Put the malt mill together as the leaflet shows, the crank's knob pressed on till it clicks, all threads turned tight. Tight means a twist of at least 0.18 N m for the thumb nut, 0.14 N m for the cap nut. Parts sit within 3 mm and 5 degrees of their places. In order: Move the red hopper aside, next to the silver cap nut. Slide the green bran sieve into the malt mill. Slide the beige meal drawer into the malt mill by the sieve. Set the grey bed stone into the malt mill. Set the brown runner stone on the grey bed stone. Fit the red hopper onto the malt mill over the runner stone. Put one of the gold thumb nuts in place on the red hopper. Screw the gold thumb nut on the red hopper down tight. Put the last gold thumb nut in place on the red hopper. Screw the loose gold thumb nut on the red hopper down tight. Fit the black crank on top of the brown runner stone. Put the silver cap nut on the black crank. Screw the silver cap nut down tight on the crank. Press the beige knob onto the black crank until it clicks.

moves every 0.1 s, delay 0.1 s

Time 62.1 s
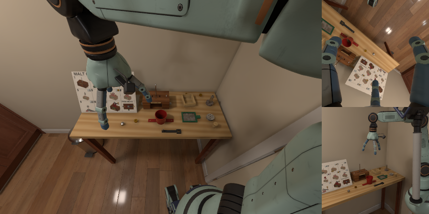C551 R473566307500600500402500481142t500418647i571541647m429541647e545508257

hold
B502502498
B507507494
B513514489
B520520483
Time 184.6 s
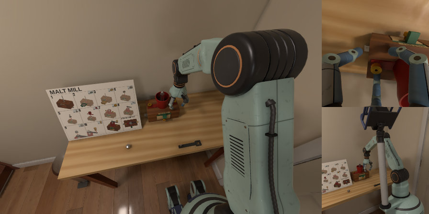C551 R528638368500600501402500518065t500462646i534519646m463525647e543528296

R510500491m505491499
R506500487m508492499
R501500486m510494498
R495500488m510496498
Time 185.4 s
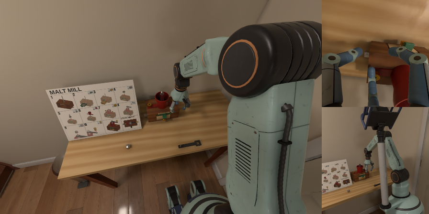C551 R526638362500600501402500519053t500462646i534519646m474507644e543525292

R489502510m496514503
R494502513m491513503
R499502513m487510503
R505501512m488508502
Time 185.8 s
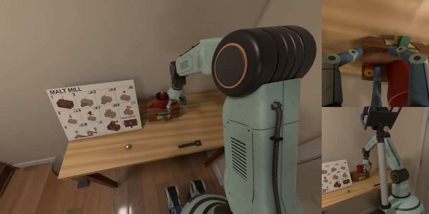C551 R524638366500600501402500518059t500462646i534519646m473523646e542527295

R509500510m490502501
R511500505m493499501
R512500500m496496500
R511500495m500497500
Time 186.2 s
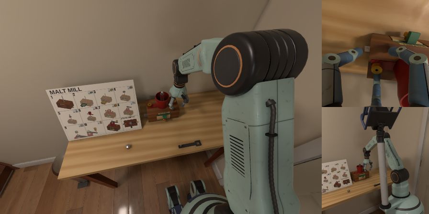C551 R528638368500600500402500518067t500462646i534519646m461526647e543528296

R509501491m502494500
R505500489m505494499
R500500487m508494499
R495500487m511495499
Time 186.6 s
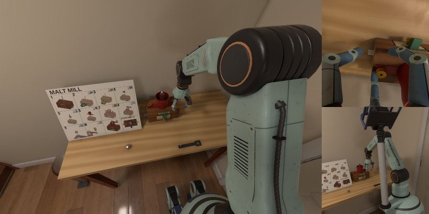C551 R531638364500600501402500519067t500462646i534519646m456520647e544526293

R491500489m513496499
R487500494m511499499
R485500499m512503499
R485501504m508508500
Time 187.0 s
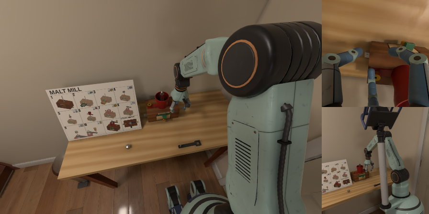C551 R526638362500600501402500519056t500462646i534519646m470507644e543525292

R488501509m502511501
R494502512m496512503
R499502513m493513503
R504501512m489510503
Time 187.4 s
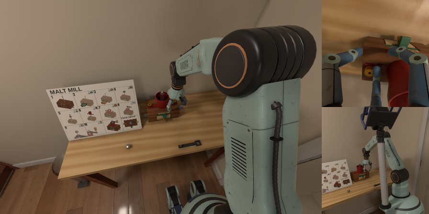C551 R524638366500600501402500519055t500462646i534519646m478519645e542527295

R508501510m489509502
R511500506m491504501
R513500502m492499501
R512500496m495495501
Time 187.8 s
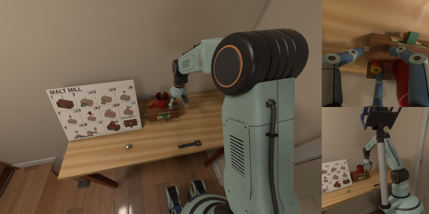C551 R528638368500600500402500518067t500462646i534519646m466532647e543528296

R510500492m498492501
R506500488m503489500
R501501486m508488499
R496501487m512485499
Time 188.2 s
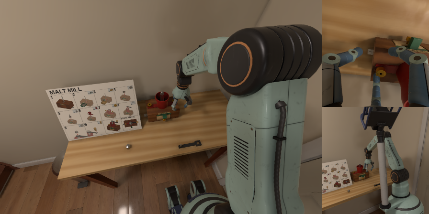C551 R530638364500600501402500519072t500462646i534519646m452526648e544526293

R491501488m518488498
R488500491m521489497
R486500495m527495497
R486500500m531499497
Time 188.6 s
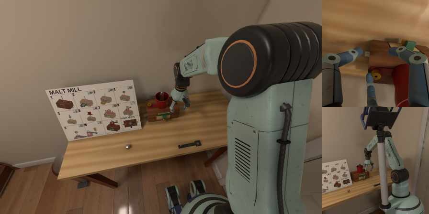C551 R527638362500600501402500520071t500462646i534519646m448508646e542525292

R487500503m534504497
R490500506m534509496
R493500507m533513496
R494499503m530517496
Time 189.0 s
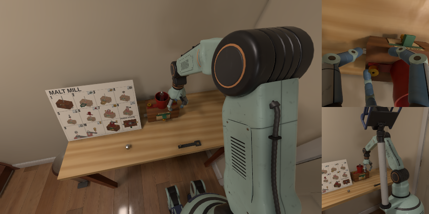C551 R525638366500600500402500521061t500462646i534519646m461499644e541528295

Rm527520497
Rm525522497
Rm524525497
R495499497m524527497
R508498499m524530497
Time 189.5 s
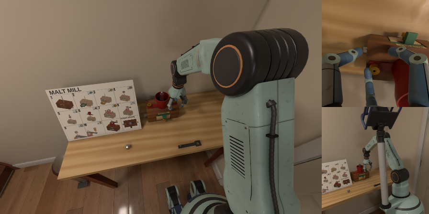C551 R525639367500600500402500521060t500462646i534519646m464501644e541528295

R520497500t500505500i496497500m523520499
R515493499t500511500i490494500m511509500
R503489499500497500500t500511500m504498500
R491490505500488500500t500504500i495497500m502496500
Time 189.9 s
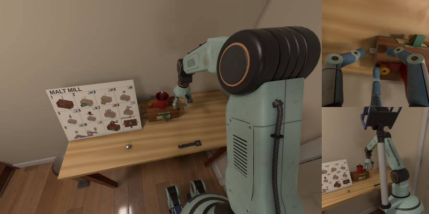C551 R532636368500600500402500519043t500471646i526515646m476517646e544527295

R484494512500478500500t500503500i496498500m501497501
R482499516500468500500t500500501i499500500m500500501
R483502515500463500500t500504499i496498499m503498499
R489504509500469500500t500502500i498499500m502499500
